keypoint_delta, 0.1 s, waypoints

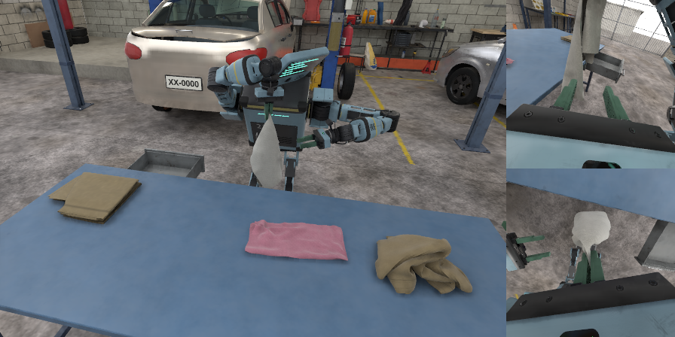R 73 474 1229, 0 100 0, -97 0 -23, 3. L 232 613 1265, -97 21 -11, -11 0 99, 50. Base. Camera 1588, 1 51 86, 100 -2 0

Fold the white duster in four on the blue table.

R499500499505500501496500499 L499500499 B501500500
